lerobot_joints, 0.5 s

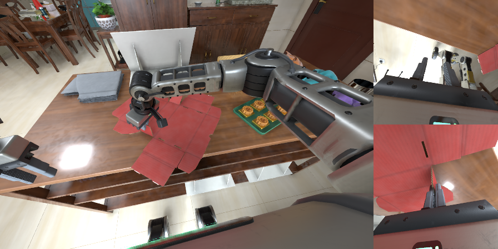R joints 84 7 -96 87 -104 67 31, 454 88 56, 19 24 -95, -78 62 0, 2. L joints 84 90 -85 130 -85 88 -136, 293 333 112, -5 -9 -99, 9 -99 8, 40. Torso joints 392. Base. Head -12 50. Camera 115 -15 440, 63 -13 -77, -20 -98 0
{"right_j1.pos": 84.2, "right_j2.pos": 7.2, "right_j3.pos": -96.4, "right_j4.pos": 86.6, "right_j5.pos": -104.5, "right_j6.pos": 67.2, "right_j7.pos": 31.2, "right_grip.pos": 2, "left_j1.pos": 83.6, "left_j2.pos": 90.2, "left_j3.pos": -85.1, "left_j4.pos": 129.8, "left_j5.pos": -85.1, "left_j6.pos": 87.9, "left_j7.pos": -135.6, "left_grip.pos": 37, "t1.pos": 392.0, "forward.pos": 0.0, "left.pos": 0.0, "turn_left.pos": 0.0, "pan.pos": -11.6, "tilt.pos": 50.3}

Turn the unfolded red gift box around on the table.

{"right_j1.pos": 84.0, "right_j2.pos": -3.1, "right_j3.pos": -96.1, "right_j4.pos": 69.4, "right_j5.pos": -108.1, "right_j6.pos": 71.4, "right_j7.pos": 53.2, "right_grip.pos": 0, "left_j1.pos": 83.6, "left_j2.pos": 90.2, "left_j3.pos": -85.1, "left_j4.pos": 129.7, "left_j5.pos": -85.0, "left_j6.pos": 87.9, "left_j7.pos": -135.6, "left_grip.pos": 37, "t1.pos": 391.9, "forward.pos": 0.0, "left.pos": 0.0, "turn_left.pos": 0.0, "pan.pos": -11.5, "tilt.pos": 50.3}
